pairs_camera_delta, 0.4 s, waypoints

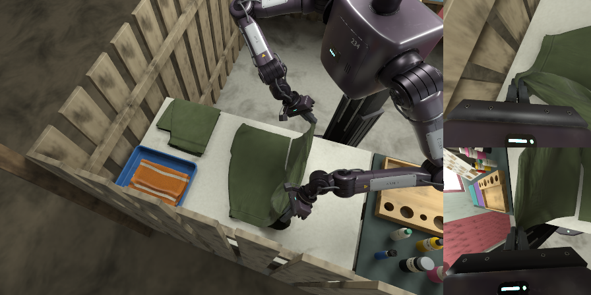R 367 -109 1091, 73 52 44, -58 13 81, 4. L 235 267 1027, -46 71 53, 4 -58 82, 2. Base. Camera 1211, -9 -45 -89

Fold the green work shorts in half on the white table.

R: position x=+0 y=+0 z=+0 grip=+2 | L: position x=+0 y=+0 z=+0 rotation rx=-0.1 ry=+0.0 rz=+0.0 grip=-2
